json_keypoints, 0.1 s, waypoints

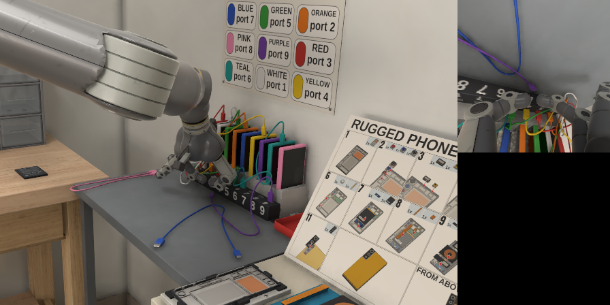R 691 -125 42, 43 11 -90, -7 99 8, 8, tips 0 -17 158, 30 122 159, 0 15 160, -30 125 156. Base. Camera -263 -810 473, 80 53 -29, 56 -83 4
{"arm": {"points": [639.0, -137.5, 149.2, 691.7, -138.6, 40.5, 689.6, -110.6, 42.9], "thumb": [0.0, -16.8, 157.5], "index": [30.3, 122.2, 159.3], "middle": [0.0, 14.7, 160.2], "ring": [-30.3, 125.2, 156.4]}, "base": [0.0, 0.0, 0.000]}

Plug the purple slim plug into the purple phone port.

{"arm": {"points": [637.9, -139.3, 147.4, 690.3, -140.0, 38.5, 687.9, -111.4, 41.0], "thumb": [0.0, -16.6, 158.0], "index": [30.3, 125.6, 155.9], "middle": [0.0, 15.0, 160.4], "ring": [-30.3, 125.1, 156.6]}, "base": [0.2, 0.0, -0.001]}
